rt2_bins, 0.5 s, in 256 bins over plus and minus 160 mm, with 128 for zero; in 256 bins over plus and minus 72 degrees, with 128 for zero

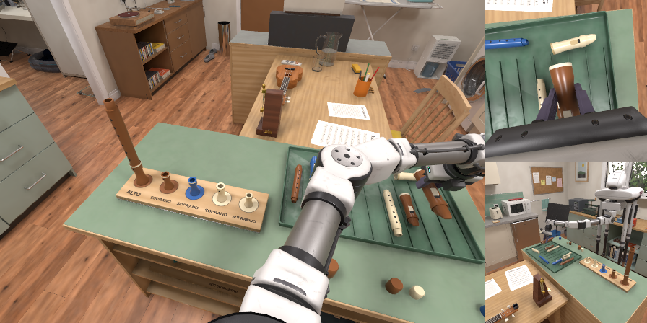R 743 -525 106, 37 -7 -93, -8 -100 5, 33. Base. Camera 252 3 644, 72 3 -69, 5 -100 0

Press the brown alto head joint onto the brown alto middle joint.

0 129 214 165 113 125 153 253 128 128 128
